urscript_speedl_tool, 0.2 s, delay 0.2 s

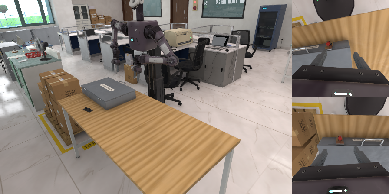R -391 672 2100, -14 98 -15, 72 0 -69, 80. L -135 673 1797, -19 98 -8, 42 1 -91, 80. Base. Camera 1674, -2 44 90, 100 5 0

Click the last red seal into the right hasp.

halt
